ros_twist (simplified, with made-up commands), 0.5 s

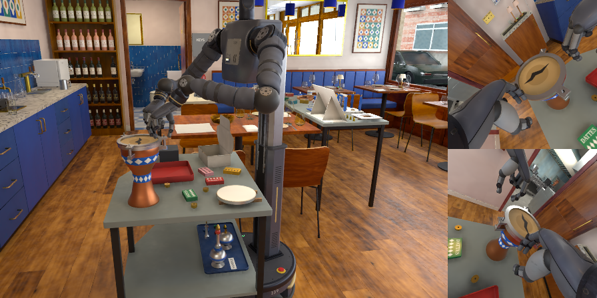R 484 -57 289, 9 8 -99, 75 65 12, 30, tips 15 24 125, 23 69 125, 6 69 125, -10 41 66, -22 39 60. L 520 149 316, 0 0 -100, -93 37 0, 38, tips 15 -21 125, 23 -73 125, 6 -74 125, -10 -40 66, -22 -39 60. Base. Camera 922 1419 666, -45 -84 -30, -88 47 0

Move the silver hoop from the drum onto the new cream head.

right_twist: {linear: {x: 0.078, y: 0.056, z: 0.048}, angular: {x: 0.04, y: -0.05, z: 0.36}}
right_gripper: {position: 0.030}
right_thumb: {thumb_x: 0.000, thumb_y: 0.000, thumb_z: 0.000}
right_index: {index_x: 0.000, index_y: 0.000, index_z: 0.000}
right_middle: {middle_x: 0.000, middle_y: 0.000, middle_z: 0.000}
right_ring: {ring_x: 0.000, ring_y: 0.000, ring_z: 0.000}
right_little: {little_x: 0.000, little_y: 0.000, little_z: 0.000}
left_twist: {linear: {x: 0.207, y: -0.028, z: 0.008}, angular: {x: 0.01, y: -0.01, z: -0.42}}
left_gripper: {position: 0.038}
left_thumb: {thumb_x: 0.000, thumb_y: 0.000, thumb_z: 0.000}
left_index: {index_x: 0.000, index_y: 0.000, index_z: 0.000}
left_middle: {middle_x: 0.000, middle_y: 0.000, middle_z: 0.000}
left_ring: {ring_x: 0.000, ring_y: 0.000, ring_z: 0.000}
left_little: {little_x: 0.000, little_y: 0.000, little_z: 0.000}
cmd_vel: {linear: {x: 0.000, y: 0.000}, angular: {z: 0.000}}
